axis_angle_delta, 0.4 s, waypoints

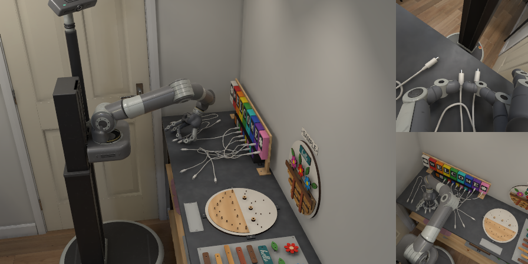R 447 199 863, -55 -26 -79, -54 83 11, 4, tips 0 -16 158, 30 113 166, 0 11 160, -30 116 164. Base. Camera 215 -1890 2144, 13 85 -50, 99 -16 -1

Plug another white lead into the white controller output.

position: 0.0 0.0 2.1; rotation: -0.99 -0.13 0.06 0.3; gripper: 0.0; thumb: 0.0 1.2 -0.7; index: 0.0 -1.3 0.8; middle: 0.0 -2.0 -1.2; ring: 0.0 -1.3 0.8
base: 0.0 0.0 0.0
